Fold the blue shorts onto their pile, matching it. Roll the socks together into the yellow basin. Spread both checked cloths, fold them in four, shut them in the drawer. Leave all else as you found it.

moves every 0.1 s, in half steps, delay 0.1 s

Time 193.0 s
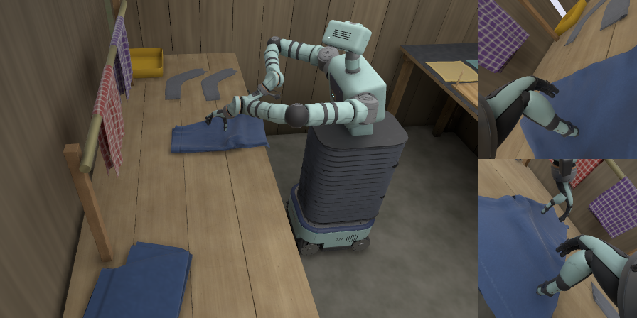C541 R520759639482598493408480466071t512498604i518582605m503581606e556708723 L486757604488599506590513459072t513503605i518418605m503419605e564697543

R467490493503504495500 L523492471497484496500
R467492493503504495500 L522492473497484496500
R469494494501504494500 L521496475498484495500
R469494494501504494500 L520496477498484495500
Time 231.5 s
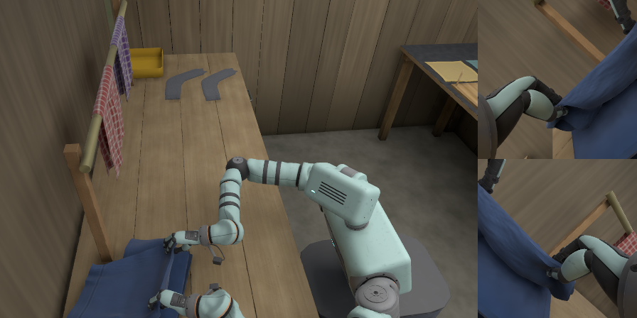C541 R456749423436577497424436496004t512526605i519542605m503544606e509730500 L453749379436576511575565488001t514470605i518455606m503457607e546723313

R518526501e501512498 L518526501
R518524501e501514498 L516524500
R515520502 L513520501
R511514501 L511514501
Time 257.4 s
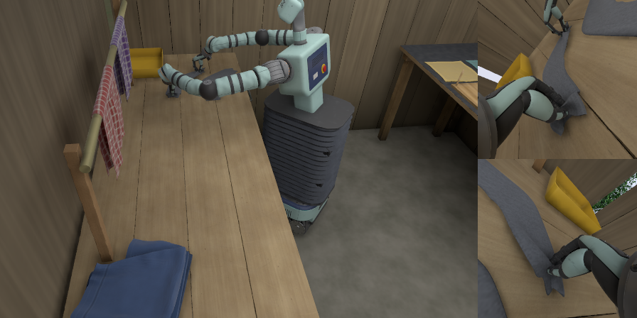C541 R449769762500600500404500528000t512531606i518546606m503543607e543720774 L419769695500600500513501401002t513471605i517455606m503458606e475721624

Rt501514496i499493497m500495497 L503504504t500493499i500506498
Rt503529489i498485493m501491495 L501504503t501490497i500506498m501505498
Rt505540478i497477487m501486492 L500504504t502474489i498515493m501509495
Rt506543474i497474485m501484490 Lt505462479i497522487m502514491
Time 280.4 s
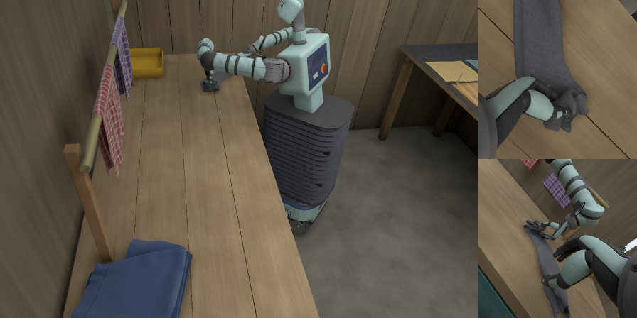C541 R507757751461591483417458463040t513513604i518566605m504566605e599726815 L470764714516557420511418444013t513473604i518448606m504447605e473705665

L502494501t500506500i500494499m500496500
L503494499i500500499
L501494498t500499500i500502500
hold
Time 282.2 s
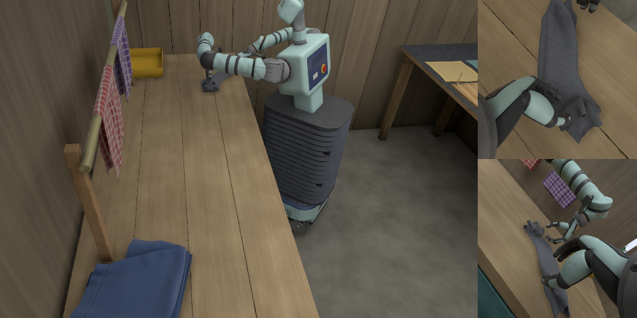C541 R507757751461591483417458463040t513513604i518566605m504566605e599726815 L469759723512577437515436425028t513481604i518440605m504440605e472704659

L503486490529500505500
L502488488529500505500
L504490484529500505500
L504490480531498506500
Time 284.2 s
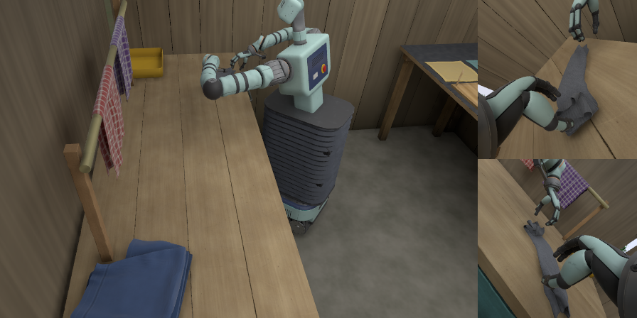C541 R507757751461591483417458463040t513513604i518566605m504566605e599726815 L471756708496598518519519404048t512491604i518430605m504430605e483711603

L501522489527500506500
L502530492527500506500
L501534494525500505500
L503532499520500504500
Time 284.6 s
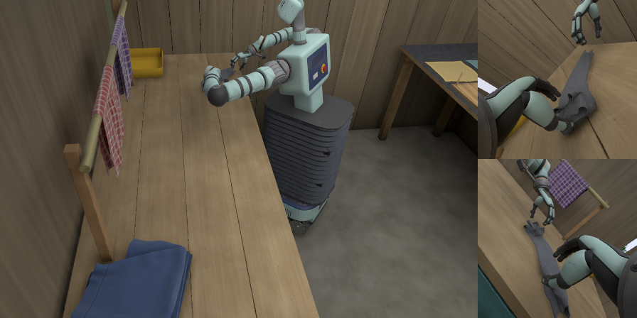C541 R507757751461591483417458463040t513513604i518566605m504566605e599726815 L472761707492592538518539410048t512491604i518430605m504430605e488716597

L502528505514500503500
L499520511508500502500
L499512513504500500500
hold
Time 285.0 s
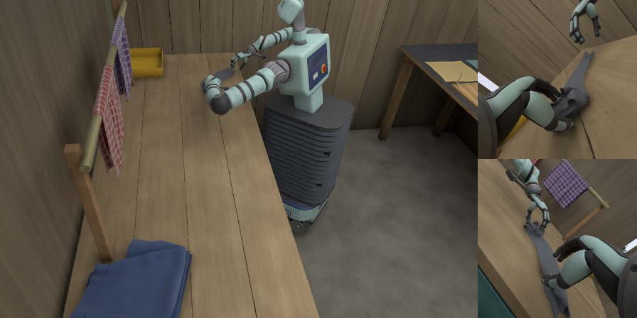C541 R507757751461591483417458463040t513513604i518566605m504566605e599726815 L471766708491588547517548414048t512491604i518430605m504430605e489724597

L501502503
hold
hold
hold
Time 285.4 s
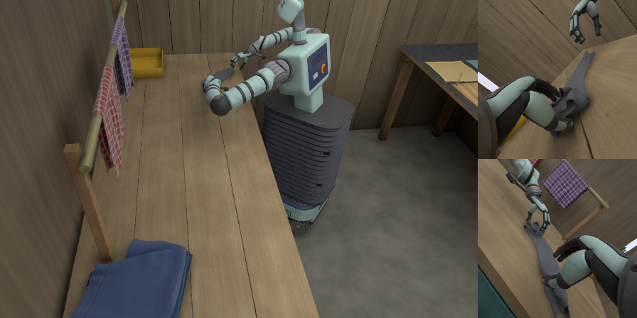C541 R507757751461591483417458463040t513513604i518566605m504566605e599726815 L471766709491588547517548414048t513491604i518430605m504430605e489725598

hold
hold
hold
Lt501501500
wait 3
L502502501t500495500i500505500m500505500
L500504504
L500504504t500495500i500505500m500505500
L500504504t500496500i500505500m500505500
L502504505t500496500i500504500m500505500
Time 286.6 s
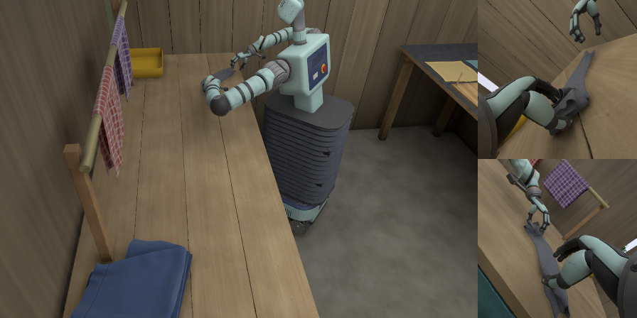C541 R507757751461591483417458463040t513513604i518566605m504566605e599726815 L471767710491588547517548414038t513486604i518436605m504435605e488726598

L502502505i500504500m500505500
L502500505t500497500i500504500m500505500
L501500507502500501500t500497500i500504500m500505500
L501500507t500497500i500504500m500505500
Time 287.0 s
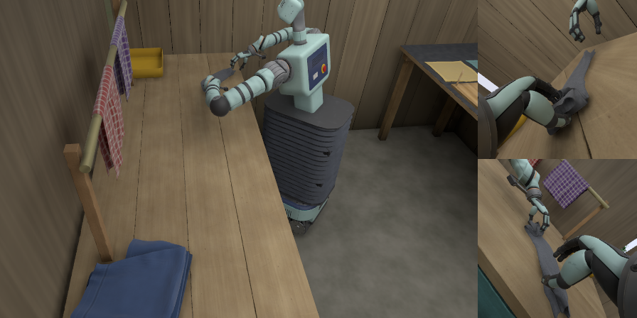C541 R507757751461591483417458463040t513513604i518566605m504566605e599726815 L471767711491588547517548414028t513482604i518441605m504442605e488727599

L500498504t500497500i500504500m500505500
L500498504t500496500i500504500m500505500
L502498505t500496500i500504500m500506500
Lt500496500i500504500m500506499
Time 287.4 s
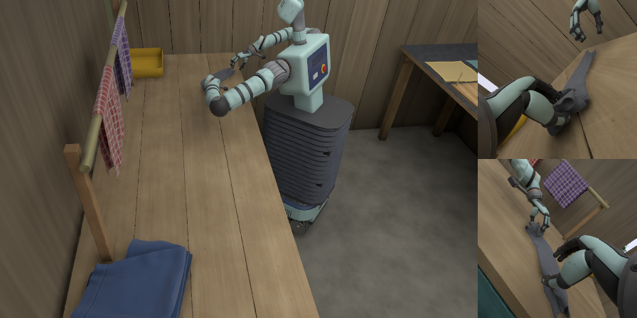C541 R507757751461591483417458463040t513513604i518566605m504566605e599726815 L471767713491587548517548414020t513479604i518446605m504447606e488728600

L501498503t500496500i500505500m500506499
L501496503t500495500i500505500m500506500
L501496503t500495500i500505500m500505500
L501498503t500494500i500506500m500506500
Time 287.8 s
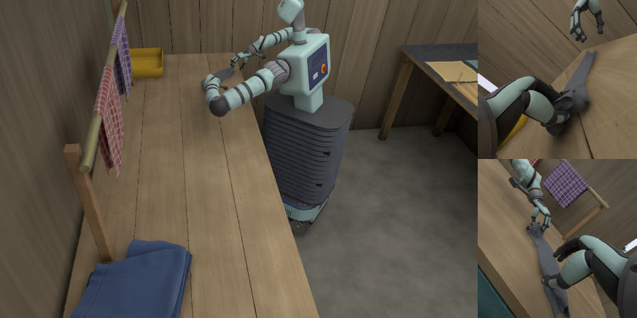C541 R507757751461591483417458463040t513513604i518566605m504566605e599726815 L470766713491587548517548414012t513476605i518450606m504453606e487728601

L501498503t500493500i500506500m500507499
Lt500497499i500507499m500508498
Li500509498m500508498
Li500508498m500503498
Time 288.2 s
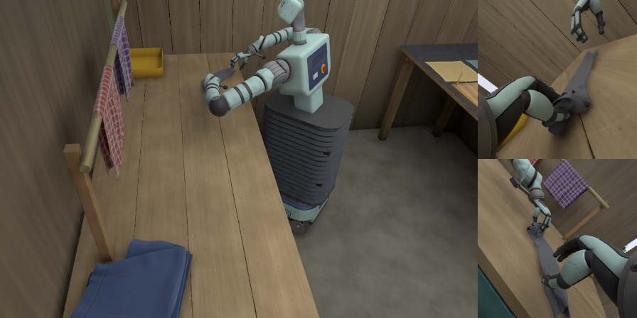C541 R507757751461591483417458463040t513513604i518566605m504566605e599726815 L470766714491587548517548414009t513477606i518454606m503456607e487728601

Lt501483496i499508497m501506497
Lt502470490i498515493m501510494
Lt505459480i497522487m501514491
Lt505457477i497525485m502515490
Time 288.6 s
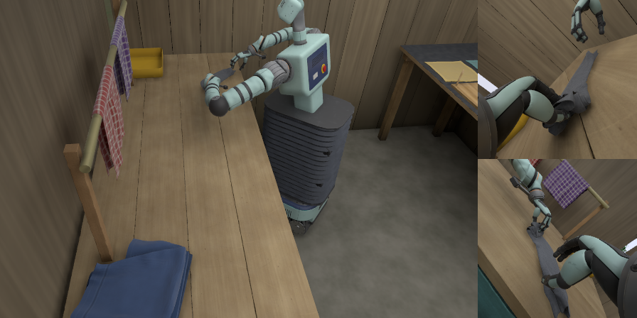C541 R507757751461591483417458463040t513513604i518566605m504566605e599726815 L470766714491587548517549414006t513476605i517457606m502457607e487728601

hold
hold
Li497526485m502516490
Lm502517490
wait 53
L502496501494500499500
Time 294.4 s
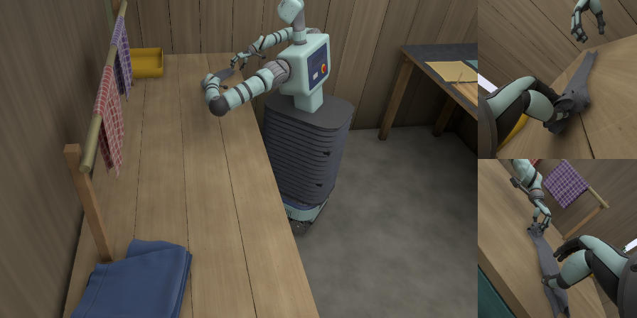C541 R507757751461591483417458463040t513513604i518566605m504566605e599726815 L470766714491587548517548414005t513474605i518456606m503456607e487728601

L502492501486502497500
L503486504479502497500
L502482505472502496500i497527485
L501482507471504495500t506458477
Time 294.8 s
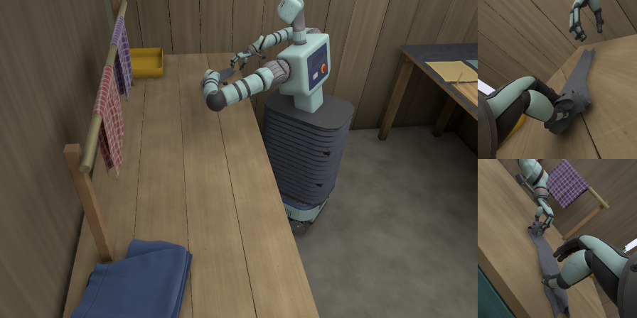C541 R507757751461591483417458463040t513513604i518566605m504566605e599726815 L470763714493594534517535408005t513474605i518457606m503457606e482721606

L501484507471504495500
L502486508470504492500i497527484e474466543
L501486510470504492500m502517490
L500488512471504495500t505457476
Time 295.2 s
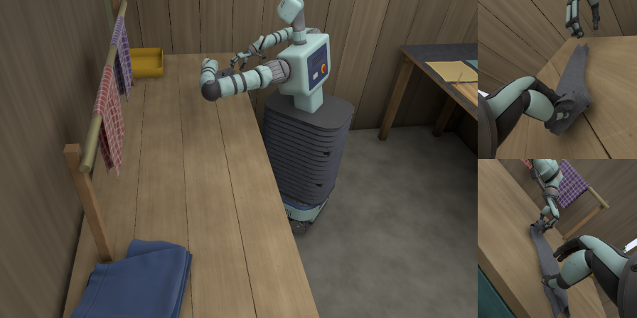C541 R507757751461591483417458463040t513513604i518566605m504566605e599726815 L470761716499599512515512402005t513475605i518458606m503458606e477713614

L502490513471506498500
L501490514471508498500
L502490517470508497500m502516491
L504492518470508497500t505456476
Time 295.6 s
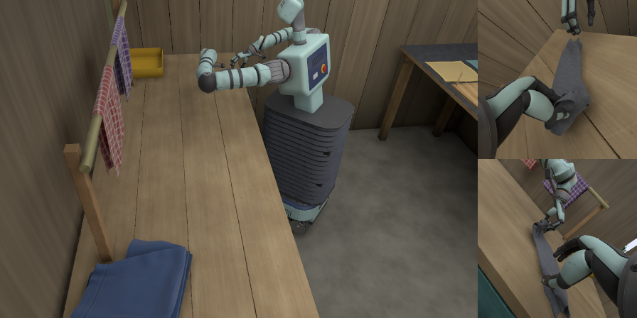C541 R507757751461591483417458463040t513513604i518566605m504566605e599726815 L470759718501599490510490401004t513475606i518458605m503459606e473710626

L503494520471508498500
L500494521470508500500
L500496521470508500500
L502498522471508498500
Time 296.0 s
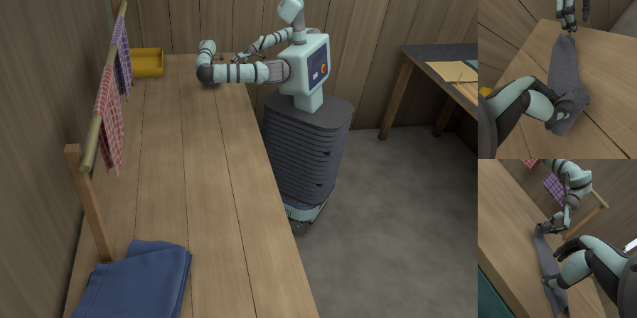C541 R507757751461591483417458463040t513513604i518566605m504566605e599726815 L470758722501595468504468405004t514476606i518459605m503460606e471707641

L502498522471508498500
L503500520470508500500
L503504520471508502500
L502508522471508502500
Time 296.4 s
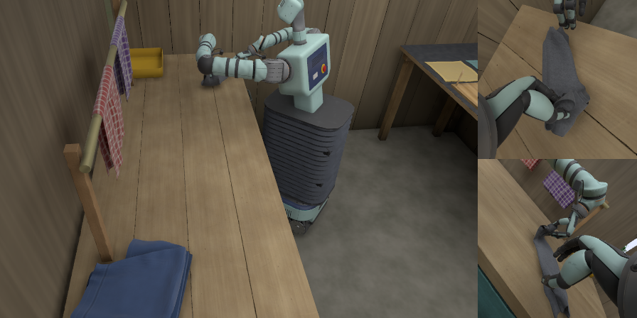C541 R507757751461591483417458463040t513513604i518566605m504566605e599726815 L470758726499585448498448415004t514476606i518459605m503460606e471704656

L502510522471508502500
L502512522471508502500
L502514522471508502500
L502516522471508502500
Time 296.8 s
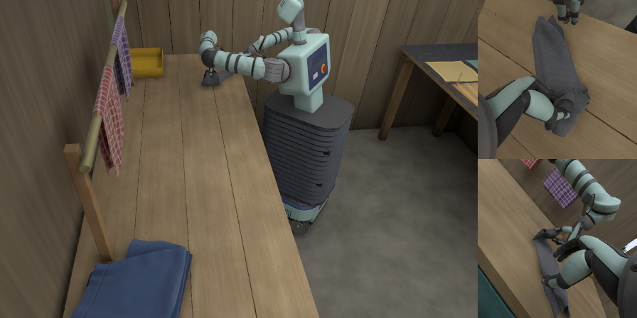C541 R507757751461591483417458463040t513513604i518566605m504566605e599726815 L470760730494571430494430429004t514476606i517459605m503461605e476703673

L503516520473508503500
L503514515477506504500
L502510513485504503500
L502506505492502502500
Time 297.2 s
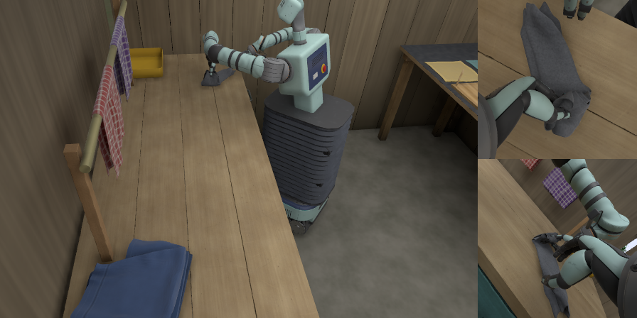C541 R507757751461591483417458463040t513513604i518566605m504566605e599726815 L470763734490558419493419442004t515477606i517460605m503461605e482705686

L502502501497502501500
hold
hold
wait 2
L502498496
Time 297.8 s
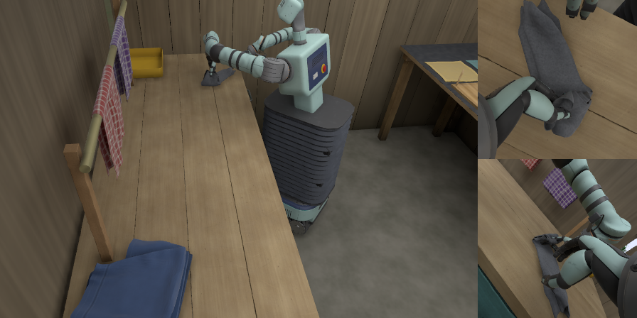C541 R507757751461591483417458463040t513513604i518566605m504566605e599726815 L470763734489557419492418443004t515477606i517460605m503461605e483706687

hold
L502500496
hold
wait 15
L500502504497502501500
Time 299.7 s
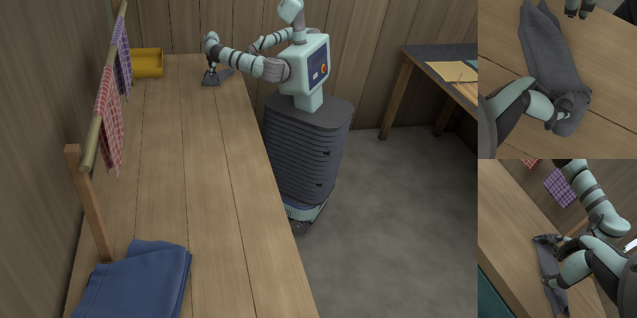C541 R507757751461591483417458463040t513513604i518566605m504566605e599726815 L470763734489557419492418443004t515477606i517460605m503461605e483705686

L501506510495504502500
L502508513493504501500
L502506513493504501500
hold
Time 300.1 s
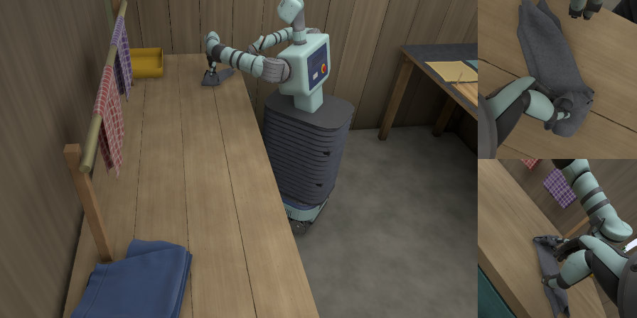C541 R507757751461591483417458463040t513513604i518566605m504566605e599726815 L470764736487554417491416447003t515477606i517460605m503461605e487707692

L502500501
hold
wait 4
L501498498
L501496498t502463483i498516491m501506495
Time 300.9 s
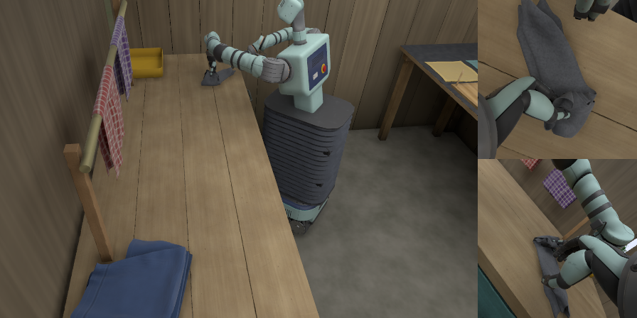C541 R507757751461591483417458463040t513513604i518566605m504566605e599726815 L470764737486553416491415448003t515477606i517460605m503461605e487708693

L503496499t499485494i500494500m500490499
L502496501t498503498i500482501m500477502
L502494501t498508499i500481500m501482500
Lt498512500i500484499m501485499
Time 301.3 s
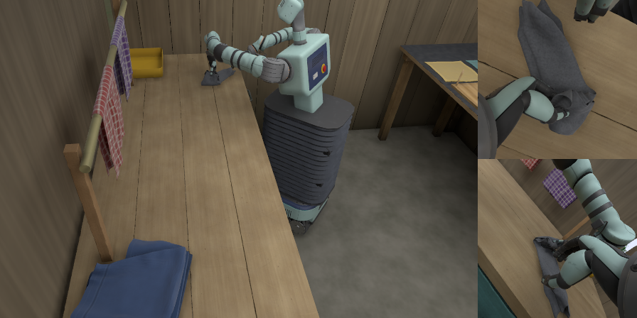C541 R507757751461591483417458463040t513513604i518566605m504566605e599726815 L470764738486553416491415448016t514475604i518447606m503446606e488707693

L501496498t499507500i500492499m501494499
L501494498t500502500i500498500m500498500
L502494501i500501500
L502496501i500502500m500501500
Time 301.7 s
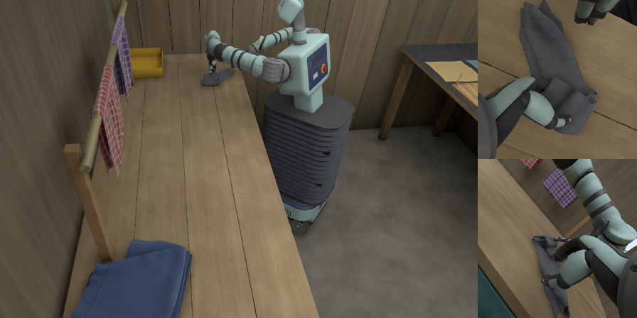C541 R507757751461591483417458463040t513513604i518566605m504566605e599726815 L470763738486553416491415448034t512484604i518437605m504437605e488707693

hold
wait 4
L503498499
L502498508
L505500516
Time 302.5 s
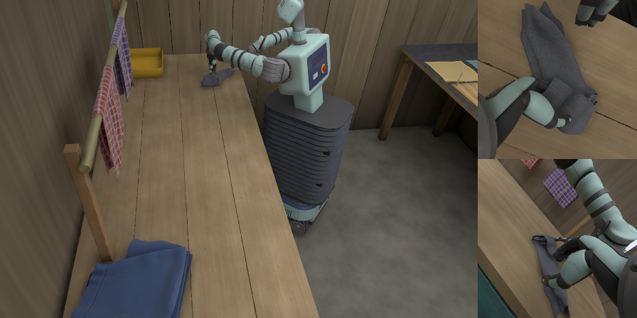C541 R507757751461591483417458463040t513513604i518566605m504566605e599726815 L470762738486553416491415448032t513483604i518438605m504438605e489707694

L507500524
L507496529502500501500
L507492524510502499500
L506486517520504497500
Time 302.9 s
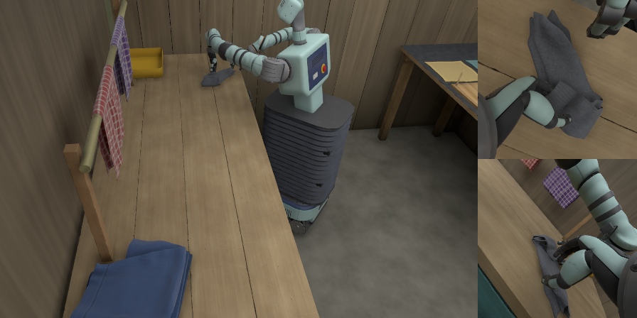C541 R507757751461591483417458463040t513513604i518566605m504566605e599726815 L471762744486554417491416447032t513483604i518438605m504438605e494708700

L503478511527504497500
L501476507528504495500
L501476503529504493500
L501480498529502493500
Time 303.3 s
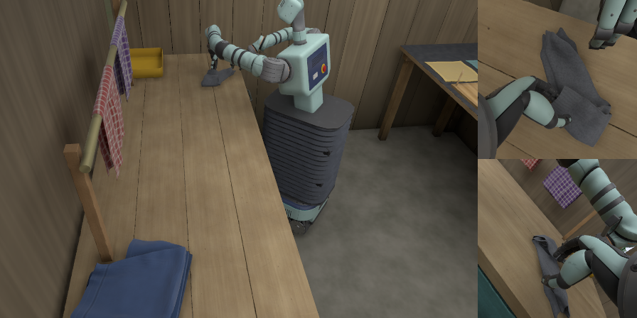C541 R507757751461591483417458463040t513513604i518566605m504566605e599726815 L471758748485569429486428432032t513483604i518438605m504438605e486704691

L500482491529502493500
L500482488527504492500
L499484486527502492500
L499486486526502494500
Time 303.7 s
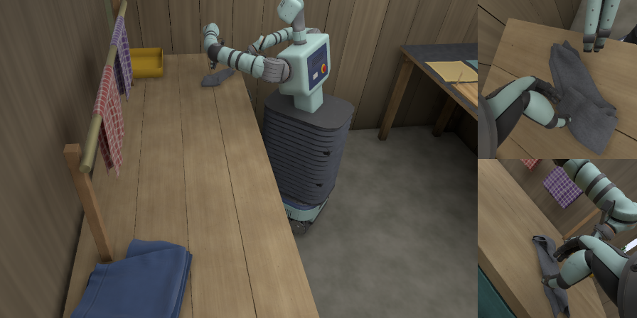C541 R507757751461591483417458463040t513513604i518566605m504566605e599726815 L471754747488583446481445419032t513483604i518438605m504438605e478703678

L499486481526504494500
L497488476527504492500
L495490472529502493500e479512431
L496490470526502494500
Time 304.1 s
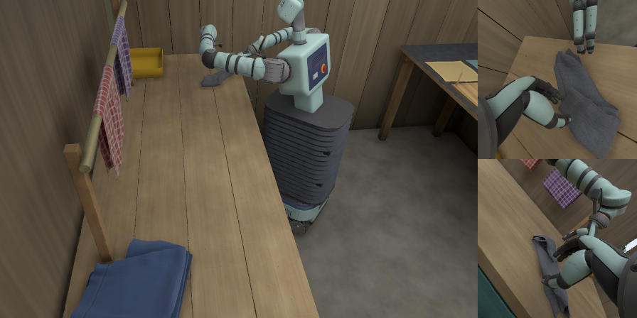C541 R507757751461591483417458463040t513513604i518566605m504566605e599726815 L471752743491593465476464410032t513483604i518438605m504438605e473706664

L498492474522502494500
L497496480516502495500
L498498487
hold
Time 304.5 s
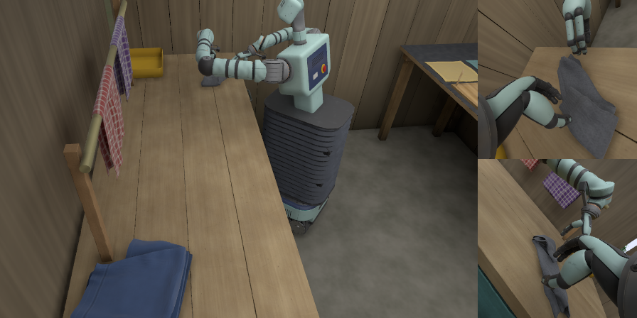C541 R507757751461591483417458463040t513513604i518566605m504566605e599726815 L470751739494598480474479406032t513483604i518438605m504438605e471708654

L503500499
hold
hold
hold
B500500495
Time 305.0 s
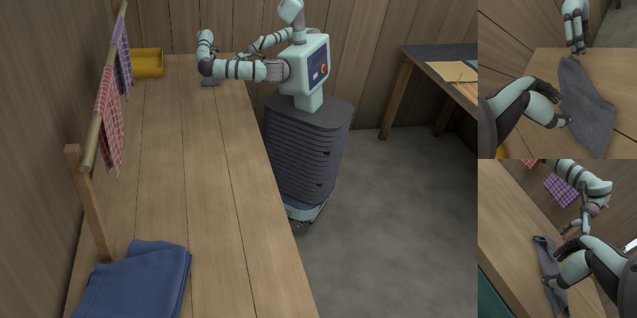C541 R507757751461591483417458463040t513513604i518566605m504566605e599726815 L470751739494598480474479406032t513483604i518438605m504438605e471708654

B501501482
B502501464
B502502450
B502502442
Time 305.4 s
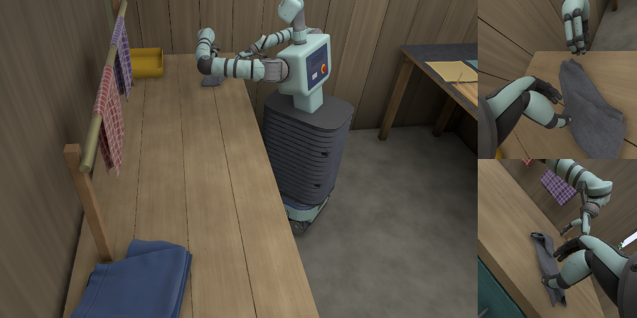C541 R512757758460591486415458470040t513513604i518566605m504566605e611726814 L474751748493598480467479408032t513483604i518438605m504438605e469708667

B502502442
B502502449
B501501462
B501501481
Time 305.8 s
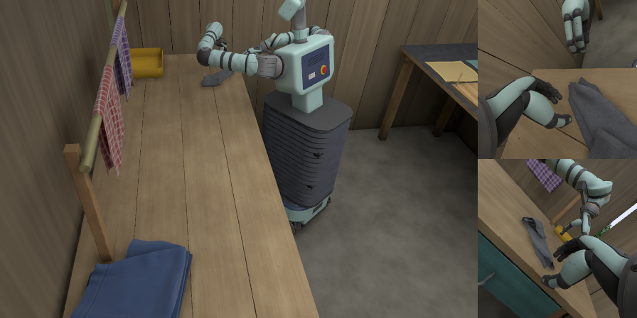C541 R525757771458591492411458484040t513513604i518566605m504566605e631726811 L486751768489598481452479415032t513483604i518438605m504438605e467708687

hold
hold
hold
hold
